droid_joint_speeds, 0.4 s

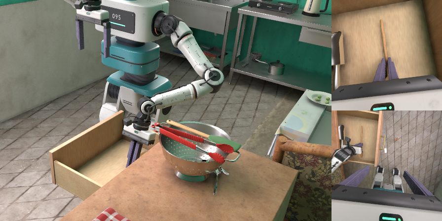R joints 117 2 -86 85 -63 96 -94, 367 64 1117, 0 0 -100, 0 -100 0, 128. L joints 21 58 -48 104 42 -62 41, 457 337 713, 34 0 -94, -1 -100 0, 10. Torso joints 366. Camera 1371 1025 1597, -76 -45 -47, -54 84 7

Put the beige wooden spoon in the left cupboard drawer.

[0.00, 0.00, 0.00, 0.00, 0.00, 0.00, 0.00, 0.00, 0.00, -0.01, 0.00, -0.01, 0.00, 0.00, 0.00, 1.00, 0.000]
